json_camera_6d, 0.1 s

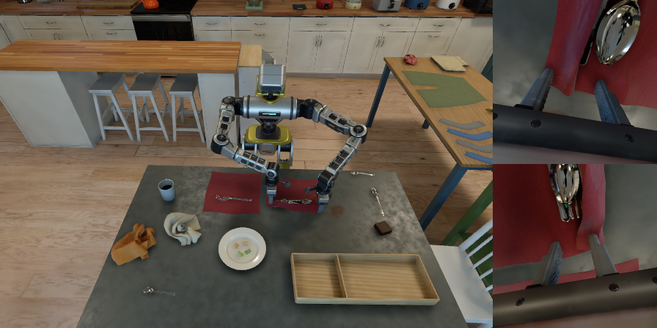R 130 184 1548, 1 75 66, -7 66 -74, 37. L 382 220 1520, 1 73 68, 6 -68 73, 57. Base. Camera 1210, -1 -73 -68
{"right": {"position": [0.130, 0.184, 1.548], "rotation": [0.998, 0.033, -0.058, -0.065, 0.664, -0.745], "gripper": 0.037}, "left": {"position": [0.382, 0.220, 1.520], "rotation": [-0.998, -0.037, 0.053, 0.064, -0.677, 0.733], "gripper": 0.057}, "base": [0.000, 0.000, 0.000]}

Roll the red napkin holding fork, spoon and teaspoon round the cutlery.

{"right": {"position": [0.130, 0.188, 1.553], "rotation": [0.998, 0.033, -0.058, -0.065, 0.664, -0.745], "gripper": 0.032}, "left": {"position": [0.382, 0.222, 1.522], "rotation": [-0.998, -0.037, 0.052, 0.063, -0.678, 0.733], "gripper": 0.057}, "base": [0.000, 0.000, 0.000]}
